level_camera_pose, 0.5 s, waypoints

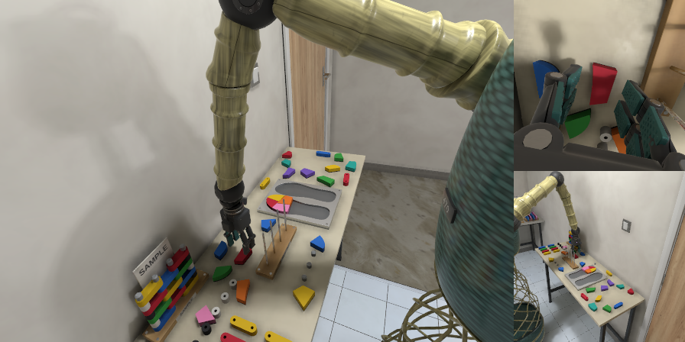R -135 661 611, -1 100 1, 81 1 -58, 56. Base. Camera 730, -7 53 84, 99 12 0
R466665403499600501581501442056 B500500500

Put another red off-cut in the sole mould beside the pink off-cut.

R466666402499600501583501444056
